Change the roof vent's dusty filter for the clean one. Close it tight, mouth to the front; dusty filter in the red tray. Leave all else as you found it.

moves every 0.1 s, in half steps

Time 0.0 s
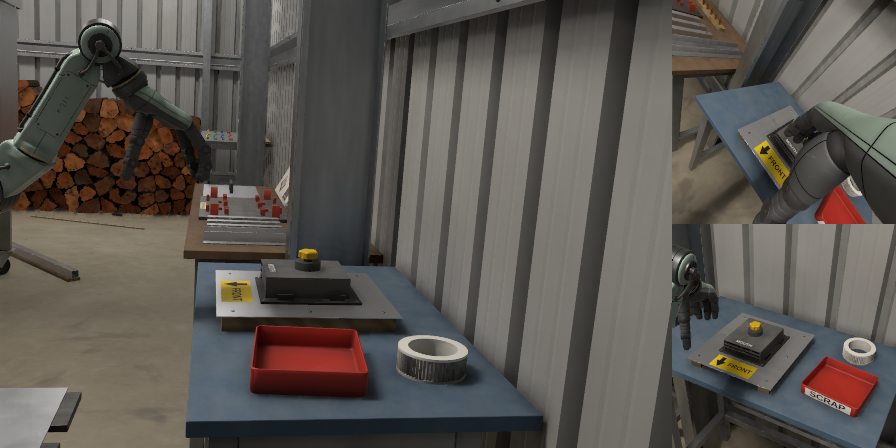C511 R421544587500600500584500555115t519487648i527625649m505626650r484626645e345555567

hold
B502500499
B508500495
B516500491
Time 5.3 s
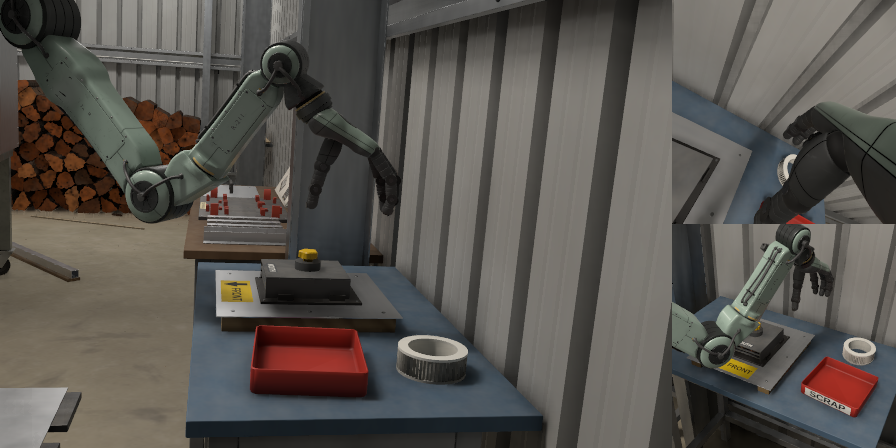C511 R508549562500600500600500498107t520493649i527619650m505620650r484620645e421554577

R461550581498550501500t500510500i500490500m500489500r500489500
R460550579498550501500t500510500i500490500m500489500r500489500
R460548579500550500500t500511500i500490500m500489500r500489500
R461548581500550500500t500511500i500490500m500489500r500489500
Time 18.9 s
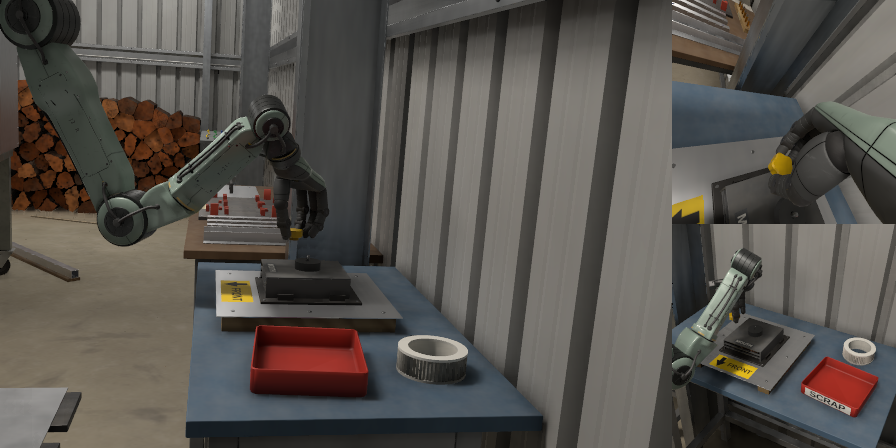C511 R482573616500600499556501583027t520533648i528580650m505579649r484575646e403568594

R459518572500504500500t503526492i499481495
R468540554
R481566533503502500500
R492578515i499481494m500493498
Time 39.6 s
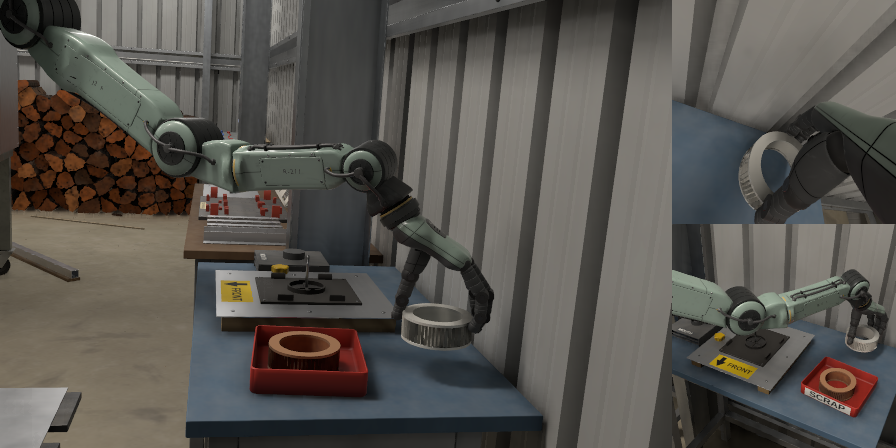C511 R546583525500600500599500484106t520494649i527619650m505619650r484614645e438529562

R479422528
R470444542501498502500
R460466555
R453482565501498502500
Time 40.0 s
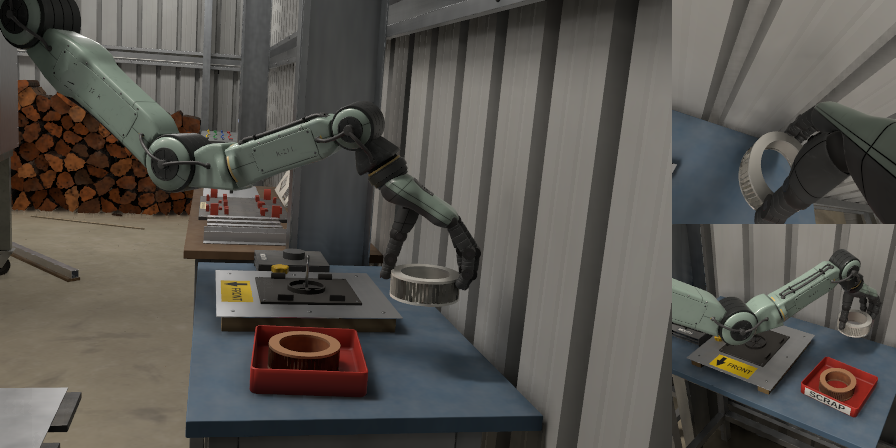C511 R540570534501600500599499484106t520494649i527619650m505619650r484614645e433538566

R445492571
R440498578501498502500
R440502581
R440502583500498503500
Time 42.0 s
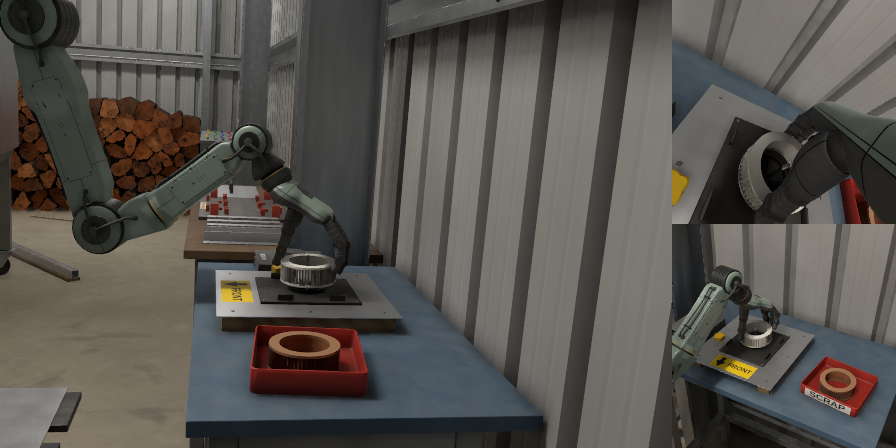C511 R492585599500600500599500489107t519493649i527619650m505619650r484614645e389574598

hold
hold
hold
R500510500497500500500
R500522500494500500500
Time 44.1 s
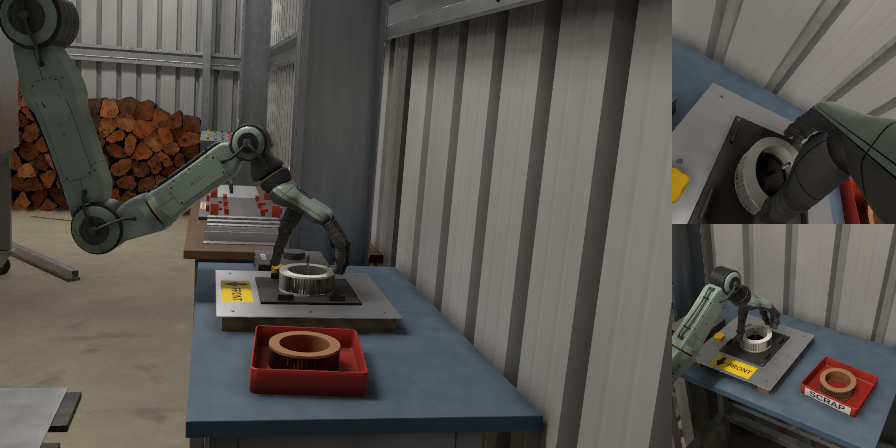C511 R492584599500600499599500490114t519491649i527624649m505624650r484617645e388574599

R500438503503494500500t500509501m500493500r500491500
R497450518501490502500t500511500m500490500r500490500
R493466535500488500500t500510500m500489500r500489500
R489484557500484500500t500509500m500489500r500489500
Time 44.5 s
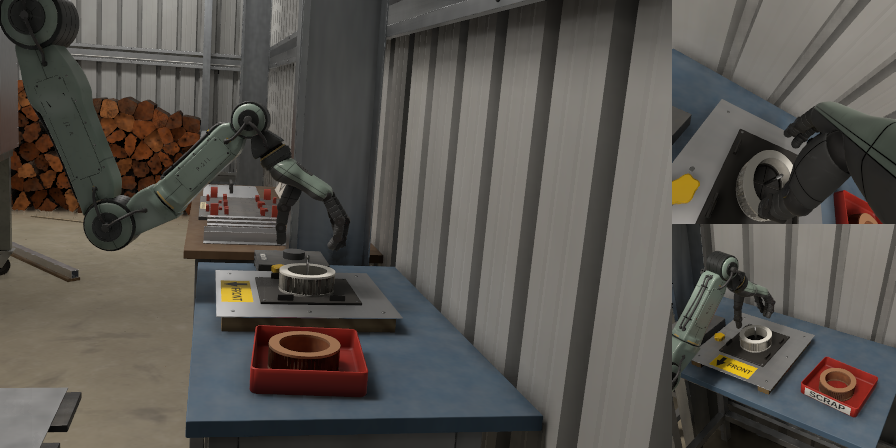C511 R491574605500600500600500498095t519504649i527624650m505612650r484605645e394572599

R487494574500484500500t500509500m500489500r500494500
R487500580501484502500t500510500m500489500r500495500
R486502578501484502500t500503500m500494500r500503501
R486500578500484500500t500506500i500492502m500498499r500508500
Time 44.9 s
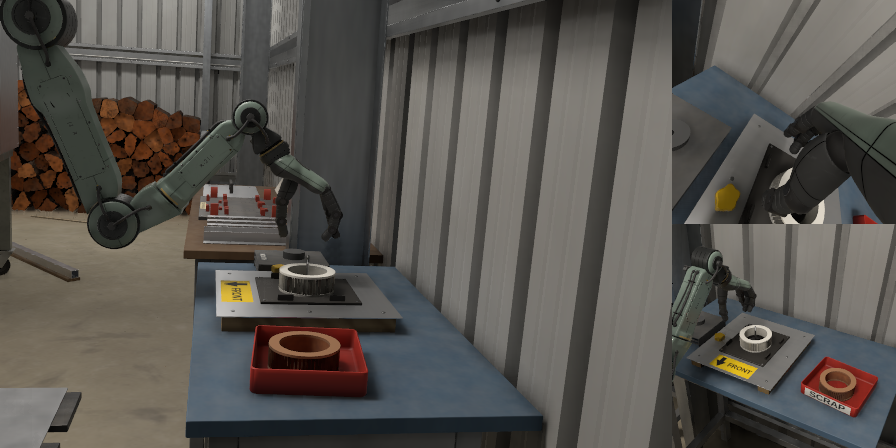C511 R488574622500600500599500510081t520513649i527624650m505601650r484601646e394572604

R484500580500482500500t500497499i500499500m500499499r500498500
R484500580501482502500t500500499i500497500m500496500r500495500
R486500578503484500500t500501499i500497499r500495500
R487500580502484499500t500503500i500492500r500497500
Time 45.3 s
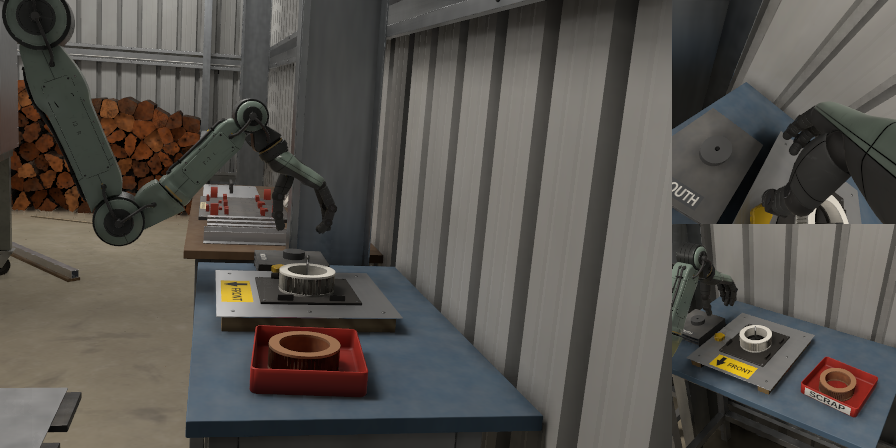C511 R485574640500600500597500523075t520514648i527617650m505597650r484599646e394572609

R484500580500484500500i500490500m500499500
R484506577501482502500i500490500
R486514573503482500500i500489500
R488530560502484499500i500489500
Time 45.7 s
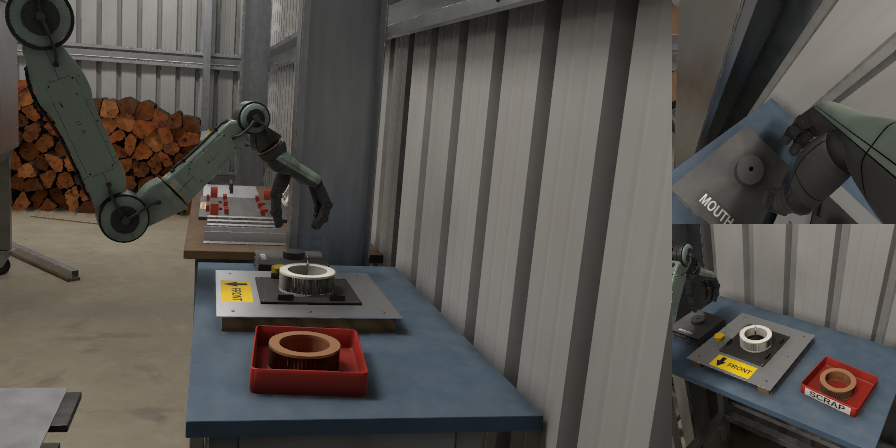C511 R482576657500600500593500536066t520515649i527604650m505597650r484597645e394571614

R492544543500486500500t500507500i500498500m500498500
R495550522501490502500t501522497i500492500m500494499
R498548507503494500500t500499500i500498500m500500499
R498530501t500497500m500501500
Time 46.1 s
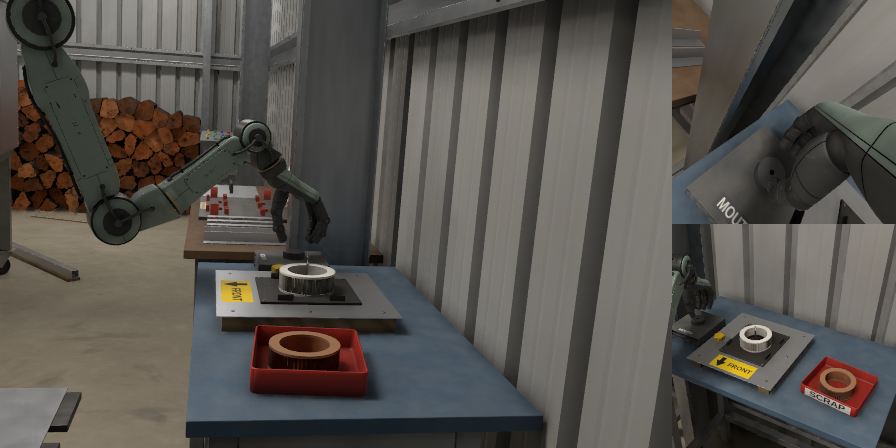C511 R481587662499600500591501542052t520524648i527597650m505594649r484597645e389573614

Rt499487502i500499500m500504501
R500500500t500494501i500499500
Rm500501500
hold
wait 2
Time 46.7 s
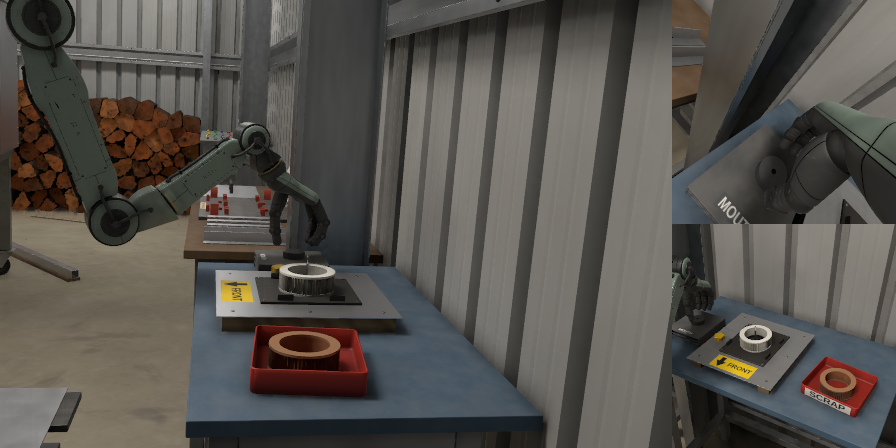C511 R481587662500600500591500542062t519515649i527597650m505597650r484597645e389573613

R502498499
hold
hold
hold
R499516498
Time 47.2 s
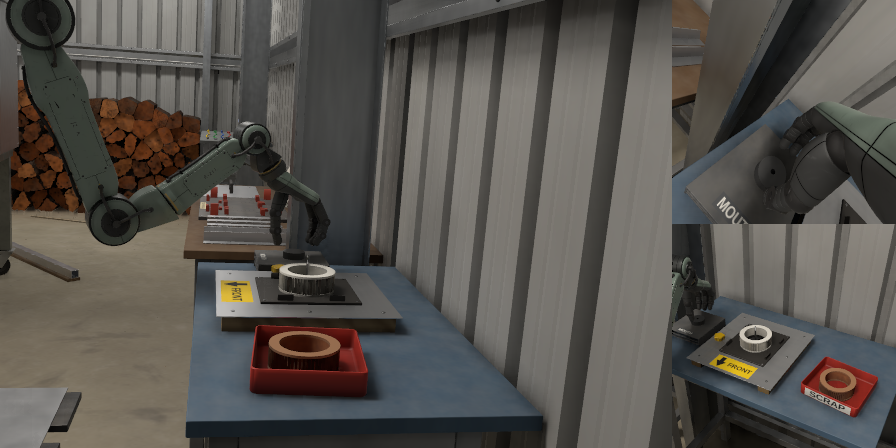C511 R481587662500600500591500542062t519515649i527597650m505597650r484597645e389573613

R499530498t500502500i500498500m500498500r500498500
R500534500t500505500i500495500m500495500r500495500
R500528500i500495500r500495500
R498518501t500504500i500496500m500496500r500496500
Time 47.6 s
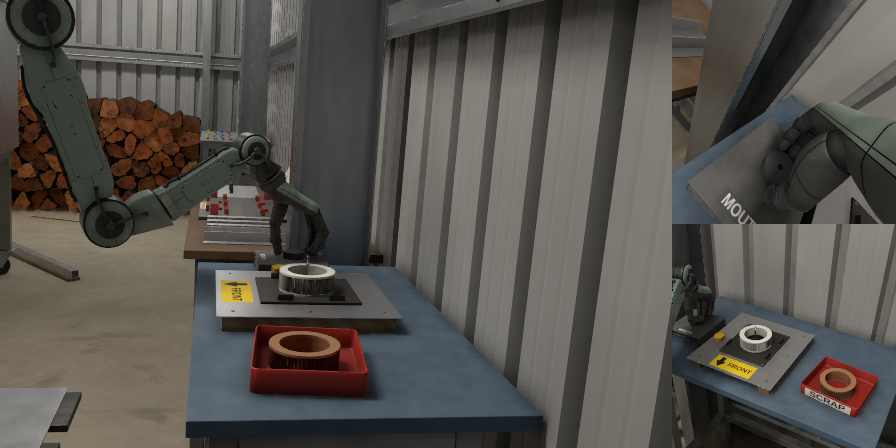C511 R481594662500600500591500542055t520519649i527593650m505593650r484593645e386574612

Rt500509498i500495499
Rt500501499i500499500
Rt500505499i500496500m500498500r500497500
Rt501516497i500489498m500494499r500494500
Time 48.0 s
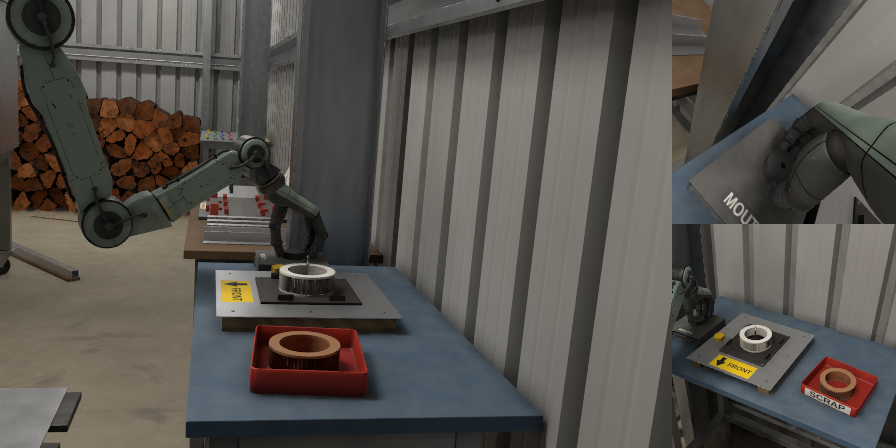C511 R481594662500600500591500542048t520523648i527590650m505591650r484591646e386574612

Rt503532492i500481496m500490498r500493500
Rt504537488i499478494m500489497
Ri499478494r500498500
Rt504537488i499475494m501488497r500497500
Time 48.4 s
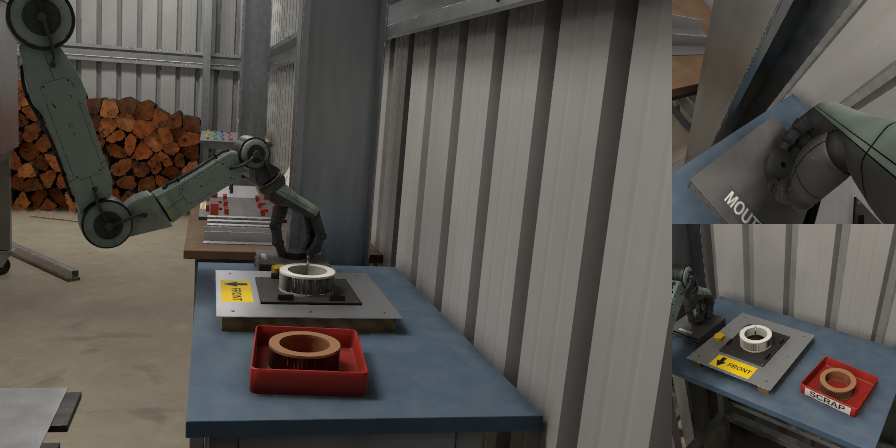C511 R481594662500600500591500542041t520528648i527588650m505588649r484584645e385574612

Ri499474493
hold
hold
R500472500
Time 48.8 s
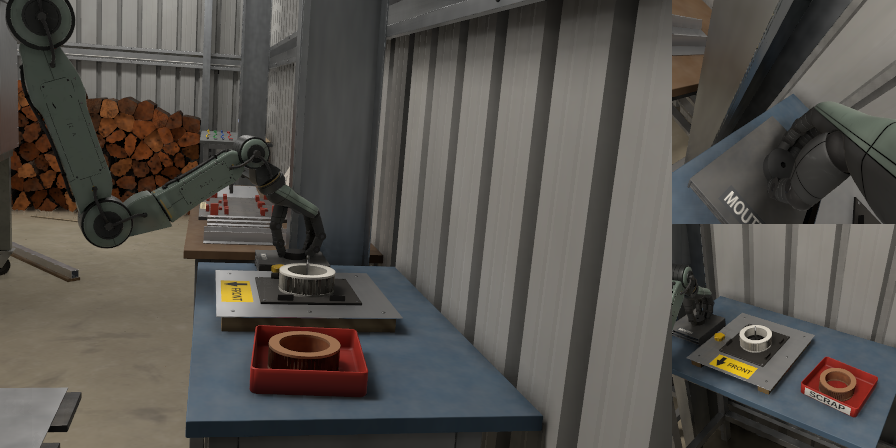C511 R481594662500600500591500542041t520528648i527588650m505588650r484582645e386574612

R500440500
R502416499
R500406494
R503404479
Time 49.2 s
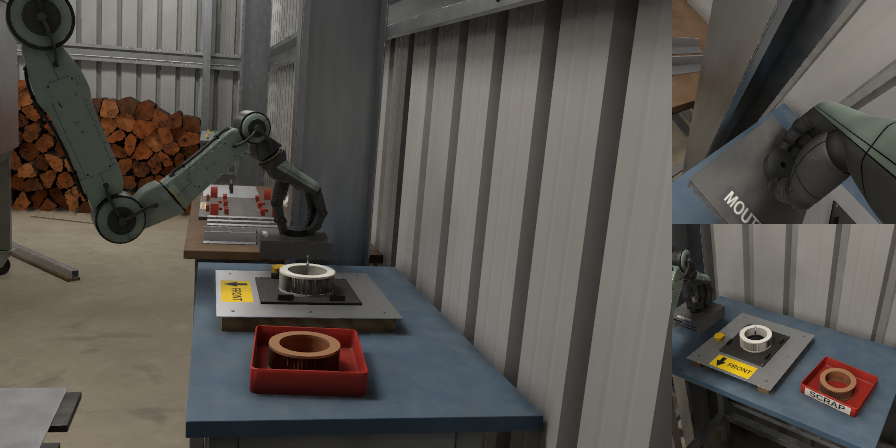C511 R481578661500600500591500542041t520528648i527588650m505588650r484582645e393572615

R507414459
R512440434
R517466412
R519486402
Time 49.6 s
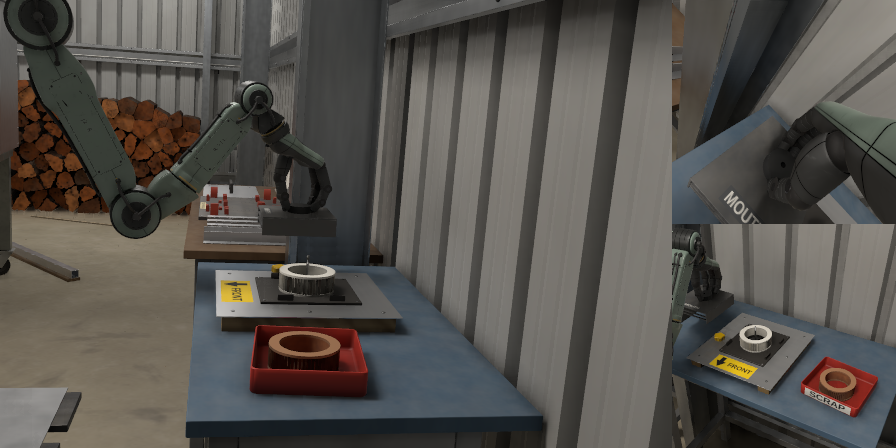C511 R483564648500600500591500542041t520528648i527588650m505588650r484582645e401569612

R517496401
R517498403
R517498403
R517500401
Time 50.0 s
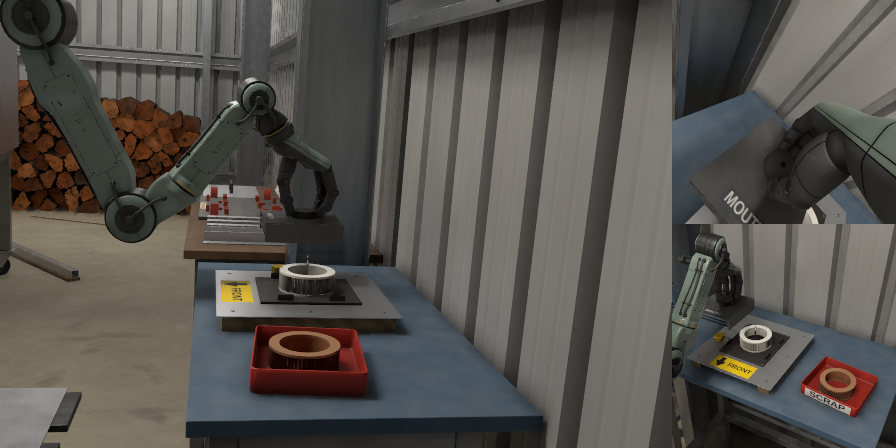C511 R487564626500600501591500542041t520528648i527588650m505588650r484582645e403569603

R517500401
R517500406497502500500
R515506413
R510520436
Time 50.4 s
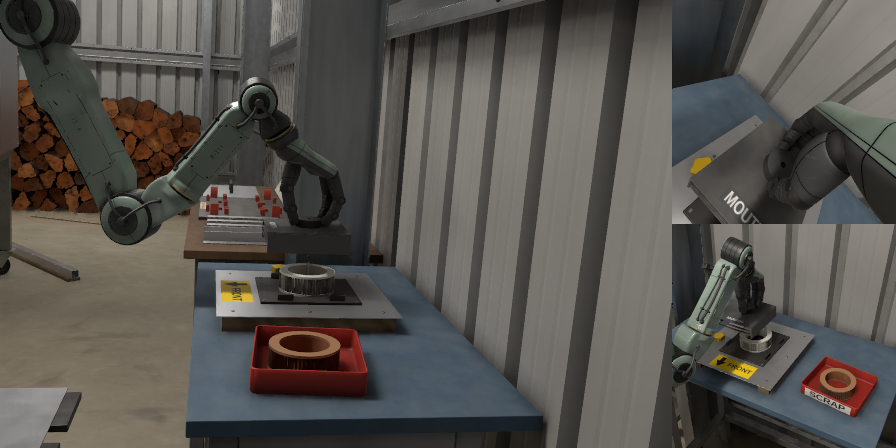C511 R490565604500600500591500542041t520528648i527588650m505588650r484582645e404568594

R507536459500500500500
R503546482
R500546494
R499528498
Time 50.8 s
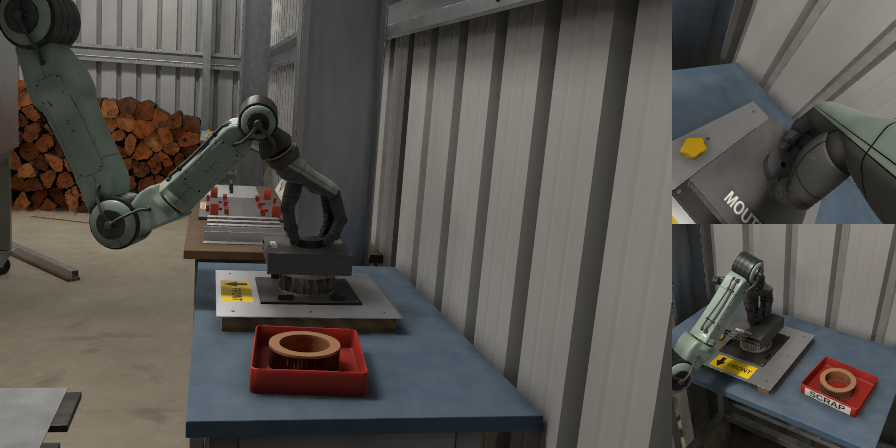C511 R491574599500600500591500542041t520528648i527588650m505588650r484582645e400570592

R500508500
hold
hold
R497508500
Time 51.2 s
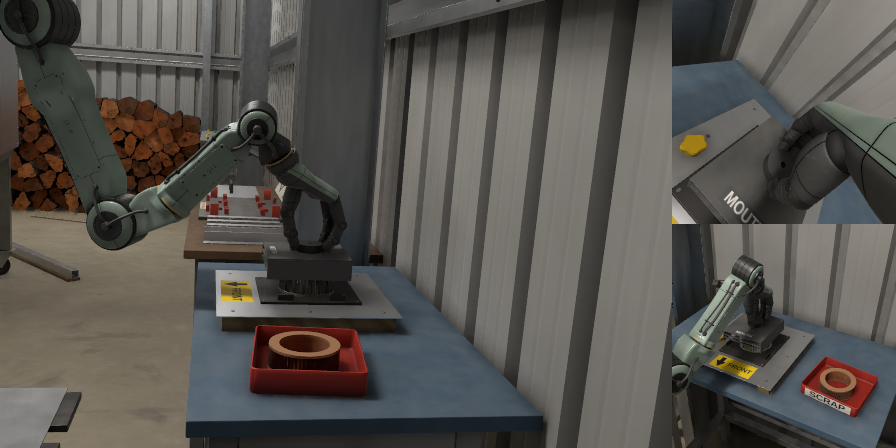C511 R491575599500600500591500542041t520528648i527588650m505588650r484582645e399570592

R497520500
R499526498
R500526500
R500528500
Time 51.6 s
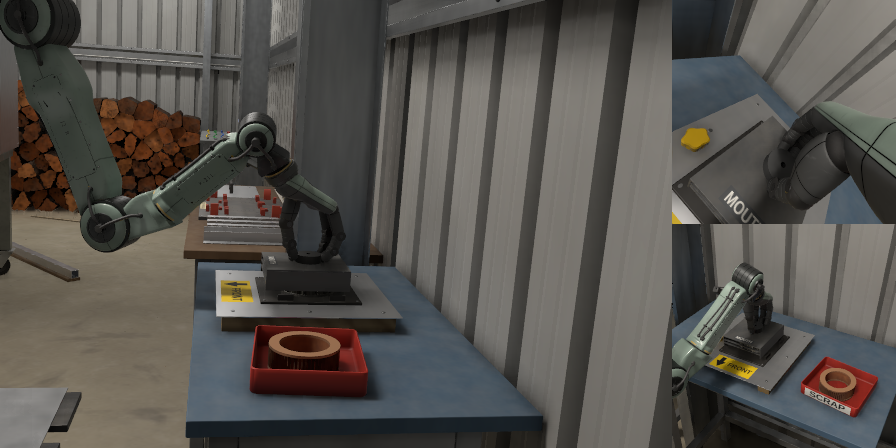C511 R491581598500600500591500542041t520528648i527588650m505588650r484582645e396572593

R500528500
R499518498
hold
hold
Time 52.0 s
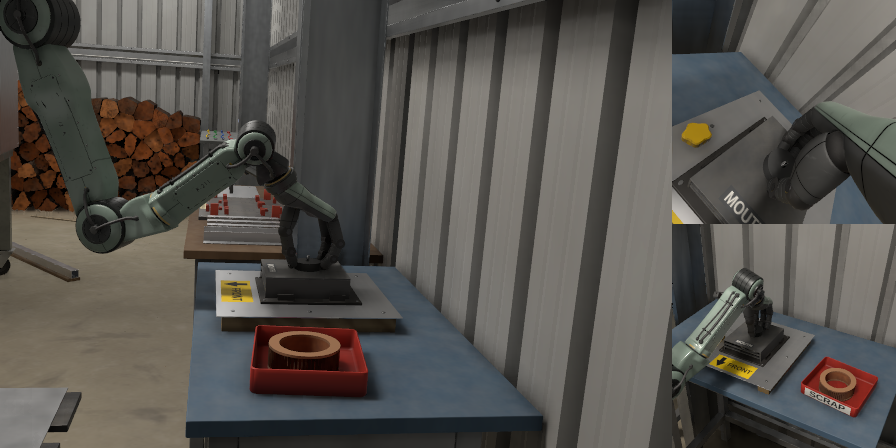C511 R491584598500600500591500542041t520528648i527588650m505588650r484582645e394572593

hold
Rt502528492i500480495m500491497
Rt500510498i500493499m500497499
Rt500499500i500501500m500501500
Rr500501500
